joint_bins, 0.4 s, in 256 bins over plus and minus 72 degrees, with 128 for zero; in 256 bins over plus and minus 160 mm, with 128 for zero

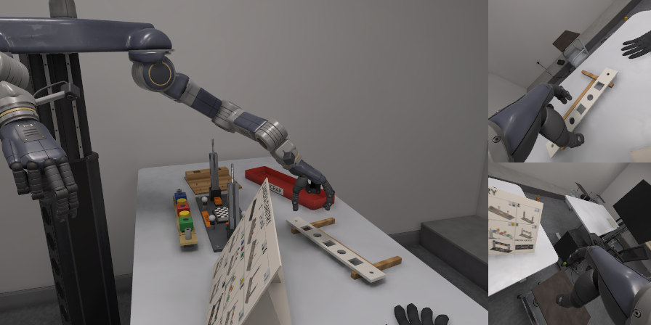R joints 58 61 -63 126 48 -102 43, 431 -212 1103, 0 0 -100, 100 2 0, 67, tips 15 6 125, 24 88 125, 7 87 125, -10 40 66, -21 39 60. L joints 77 58 -95 92 23 -74 74, 484 436 909, 0 0 -100, -64 -77 0, 74, tips 15 -2 124, 24 -91 125, 7 -91 125, -10 -40 66, -22 -39 60. Torso joints 659. Base. Camera 1054 -397 1340, -68 68 -29, 71 70 -2

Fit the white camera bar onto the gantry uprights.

128 128 128 128 128 128 128 177 128 128 128 128 128 128 128 128 128 128 128 128 128 128 128 112 121 134 94 120 133 145 198 128 128 128 128 128 128 128 128 128 128 128 128 128 128 128 128 128 128 128
